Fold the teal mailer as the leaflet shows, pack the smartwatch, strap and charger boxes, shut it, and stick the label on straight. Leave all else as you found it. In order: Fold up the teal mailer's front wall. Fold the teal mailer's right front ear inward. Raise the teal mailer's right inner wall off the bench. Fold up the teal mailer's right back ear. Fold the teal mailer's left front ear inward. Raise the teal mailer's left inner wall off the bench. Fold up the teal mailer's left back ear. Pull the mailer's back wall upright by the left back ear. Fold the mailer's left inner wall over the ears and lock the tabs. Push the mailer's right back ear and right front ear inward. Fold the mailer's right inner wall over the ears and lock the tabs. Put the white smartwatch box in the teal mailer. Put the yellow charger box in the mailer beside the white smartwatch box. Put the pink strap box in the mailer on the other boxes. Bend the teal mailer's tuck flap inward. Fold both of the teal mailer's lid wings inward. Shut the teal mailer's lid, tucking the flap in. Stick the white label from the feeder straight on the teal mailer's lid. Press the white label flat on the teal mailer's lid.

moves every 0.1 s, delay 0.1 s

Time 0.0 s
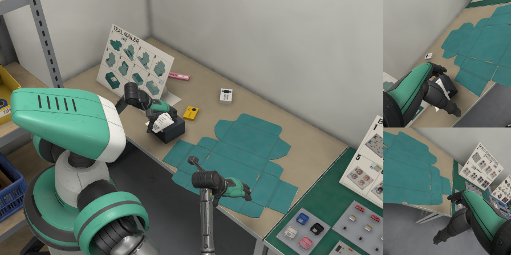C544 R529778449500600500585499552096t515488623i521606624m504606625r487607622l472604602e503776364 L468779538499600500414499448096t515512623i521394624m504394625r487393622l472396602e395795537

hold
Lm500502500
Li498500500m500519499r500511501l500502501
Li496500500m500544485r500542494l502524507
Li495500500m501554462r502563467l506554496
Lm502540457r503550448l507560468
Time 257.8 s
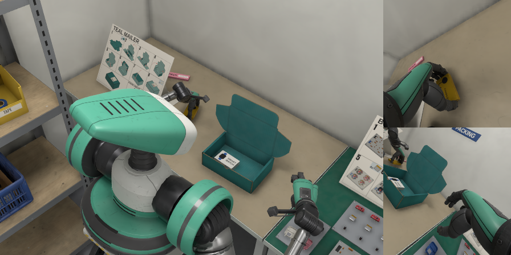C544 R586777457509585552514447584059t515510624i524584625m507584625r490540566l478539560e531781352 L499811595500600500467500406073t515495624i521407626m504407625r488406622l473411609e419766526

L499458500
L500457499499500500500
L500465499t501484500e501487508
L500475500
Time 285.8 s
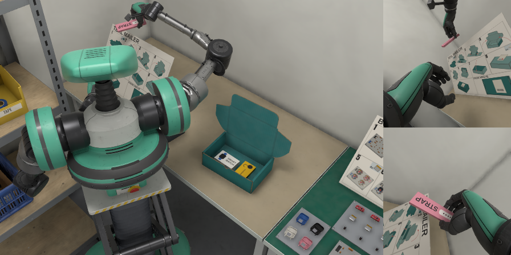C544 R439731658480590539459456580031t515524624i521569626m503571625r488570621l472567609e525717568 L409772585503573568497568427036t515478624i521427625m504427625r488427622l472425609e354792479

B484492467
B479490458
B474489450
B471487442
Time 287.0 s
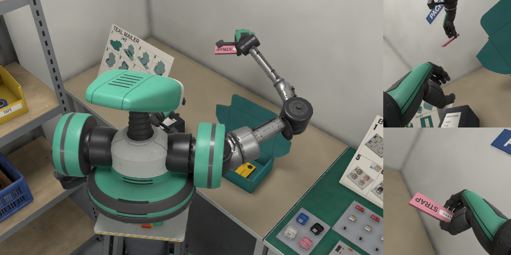C544 R563731590505590544510456589031t514524624i521569625m503571625r488571622l472567609e583717474 L498772545540573556458568440036t515478624i521427625m504427625r488427622l472425609e391792487

B456482413
B457482415
B459483419
Rt502516496r500496499 B462484423
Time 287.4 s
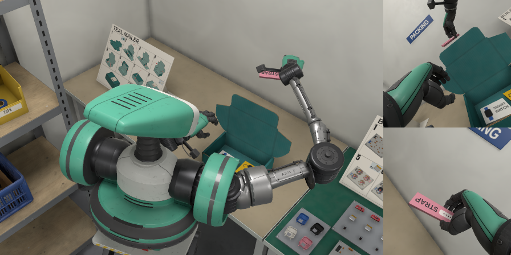C544 R594731550514590542528456585031t514524624i522569625m503571625r488571622l472567609e591717426 L522772519550573546446568450036t515478624i521427625m504427625r488427622l472425609e408792484

B465485429
B468485436
R499500501 B472487443
B476489451
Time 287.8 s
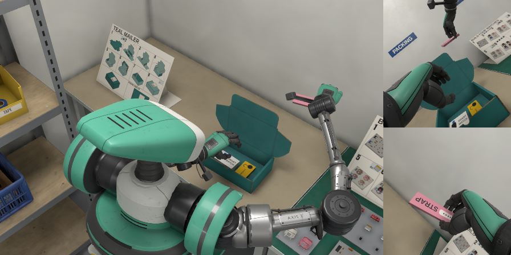C544 R615731509521590539543456579031t515524624i522569625m503571625r488570622l472567609e589717389 L538772493558573537438568461036t515478624i521427625m504427625r488427622l472425609e420792479

B480491460
B485492470
B490495480
B495497490
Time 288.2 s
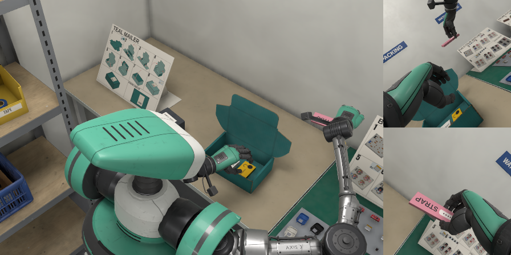C544 R622730488525590537550456574031t515524624i522569625m503571625r488570622l472567609e586717370 L544772478561573531435568467036t515478624i521427625m504427625r488427622l472425609e425792476

hold
hold
hold
hold
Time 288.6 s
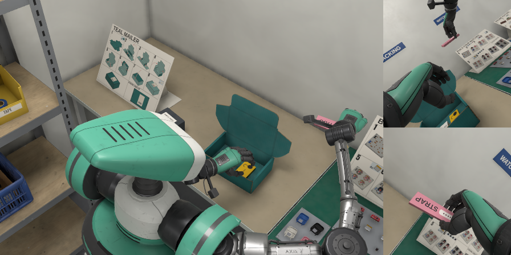C544 R623731487525590536551456574031t515524624i522569625m503571625r488570622l472567609e586718369 L544772478561573531435568467036t515478624i521427625m504427625r488427622l472425609e425792476

hold
R492505500 L496500507497499500500
R484512503 L492501517493497500500
R471521505 L486502530488495500500
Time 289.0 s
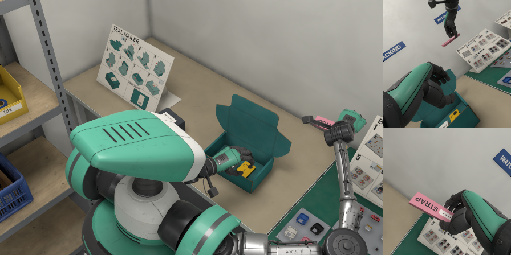C544 R620733487525590536551456574031t515524624i522569625m503571625r488570622l472567609e586718369 L543772481561574529435567463036t515478624i521427625m504427625r488427622l472425609e424791476

R462526505500499500500 L482502539484493499500
R456531505 L479502545481492499500
R456532506499499501500 L479502546481491499500
R455532507 L479502547481491500500e484491512
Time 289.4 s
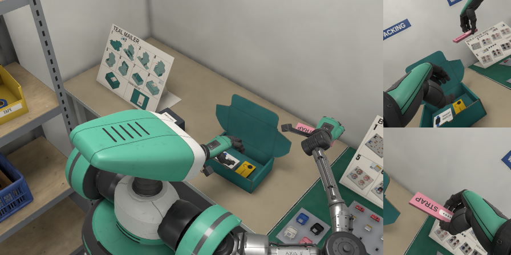C544 R604745490525590536550456575031t515524624i522569625m503571625r488570622l472567609e586722369 L535774497559579516441556442036t515478624i521427625m504427625r488427622l472425609e417789479

R455532507 L479503547481492500500
R455532506e501507512 L479503547481492500500
R455532506499499501500 L478503546481491499500
R456531506 L478502546481491499500
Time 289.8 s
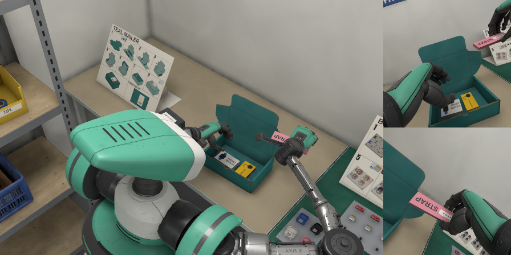C544 R584759493523591536550457576031t515524624i522569625m503571625r488570622l472567609e586725373 L526775517559581499450536421036t515478624i521427625m504427625r488427622l472425609e411785484

R457531508498499501500 L479502547481492499500
R461529512496499503500 L482498549482494499500
R466526517493500505500e496506535 L486493550483496498500
R471524521491501507500e493503540 L490487552484498497500
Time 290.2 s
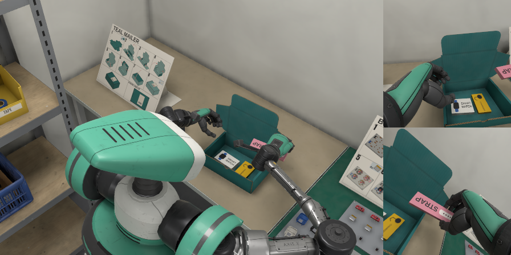C544 R570770497520593531551463578031t515524624i522569625m503571625r488570622l472567609e585730385 L520775533560578486456518412036t515478624i521427625m504427625r488427622l472425609e410781489

R473522524489501509500e491501541 L493483553485500495500
R474522525488501510500e488503542 L495480553486501494500
R475521526488501509500e485504542 L495481550486502494500
R475521526488500509500e483505540 L496484541489501495500
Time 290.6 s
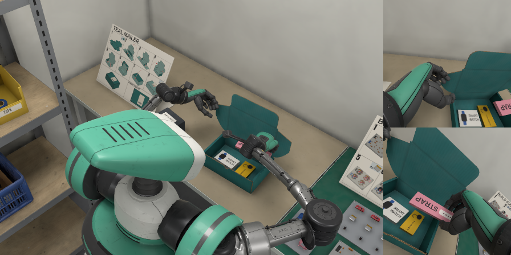C544 R559779506508598516556483581031t515524624i522569625m503571625r488570622l472567609e581731402 L518768553565569469456502410036t515478624i521427625m504427625r488427622l472425609e417774498

R476520524489500509500e481505538 L497489529492501497500
R480517518491501507500 L499495514
R486511513494501505500
R493505506
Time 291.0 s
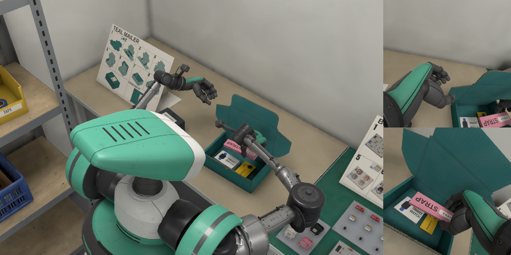C544 R551786514498600502557500582031t515524624i522569625m503571625r488570622l472567609e574733414 L517765561567565463454496411036t515478624i521427625m504427625r488427622l472425609e421770502

R498501502
hold
hold
hold
R497505502
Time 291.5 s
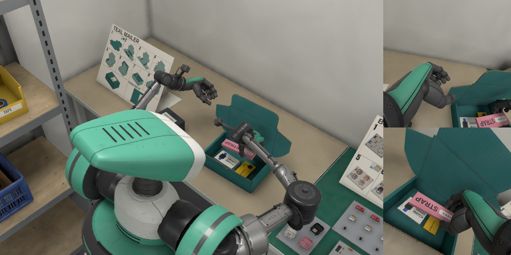C544 R550787514497600502557500582031t515524624i522569625m503571625r488570622l472567609e573733415 L517765561567565464455497411036t515478624i521427625m504427625r488427622l472425609e421770502

R493512504
R490522506
R490528507
R493532504
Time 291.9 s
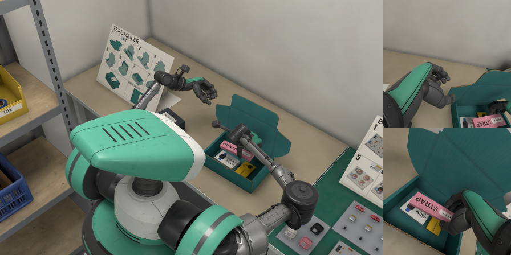C544 R547793516497600502557500582031t515524624i522569625m503571625r488570622l472567609e571737418 L517765561567565464455497411036t515478624i521427625m504427625r488427622l472425609e421770502

R496530502e494513504
R499524500e497508502
R499518499
R500513499
